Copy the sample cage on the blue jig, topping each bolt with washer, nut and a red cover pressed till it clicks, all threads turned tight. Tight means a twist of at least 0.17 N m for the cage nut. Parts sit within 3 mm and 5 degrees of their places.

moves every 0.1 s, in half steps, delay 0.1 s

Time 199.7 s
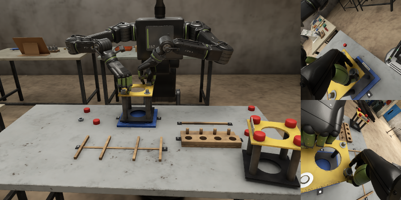C523 R471593510500600500577500437016t514525624i515567626m506543574r490540566l479539559e395550577 L492592529500600501594500467016t516476625i515433625m506457574r490460566l478461559e586559536

R450498490 L548498531
R445496446 L539496574
R475498436 L504500570t501500500
R514500460 L471500531i501508499
R550498512 L455498473i500502500
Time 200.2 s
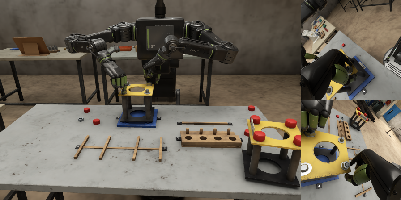C523 R463593503500600500577500436014t515527624i515568626m506543574r490540566l479539559e397550575 L498593539500600501594500467014t515473625i515432625m506457574r490460566l478461559e591560537

R557498558 L465498427e452488485
R528496567 L501496436
R487496544 L533496470t491492498
R450498490e486490520 L548498531t498497499
R445498446 L537498574
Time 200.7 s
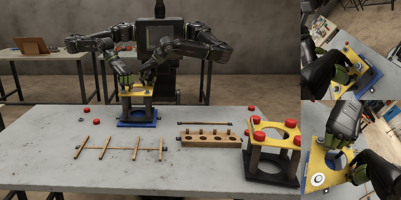C523 R467593513500600500577500436014t515527624i515567626m506543574r490540566l479539559e394549580 L497592528500600501594500467014t515473624i515433625m506457574r490460566l478461559e591559537

R475498436 L504500570
R502500451 L471500529t500501500i501507499
R548500511 L454500471i500502500
R557498558 L463498428
R528496567 L500496434
